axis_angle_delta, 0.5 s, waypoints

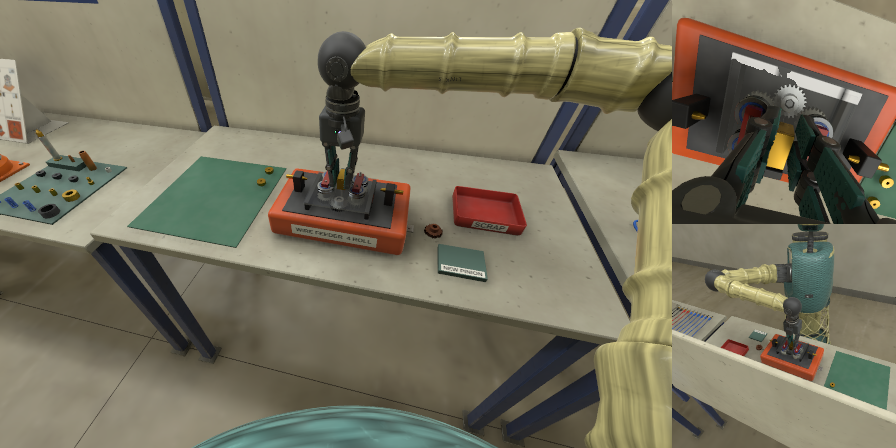R 679 -95 145, 0 0 -100, 35 94 0, 19. Base. Head -7 44. Camera 132 -11 531, 71 -9 -70, -13 -99 0

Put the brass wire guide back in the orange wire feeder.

position: 0.0 0.0 -0.6; rotation: 0.31 -0.42 -0.85 0.3; gripper: 1.0
base: 0.0 0.0 0.0
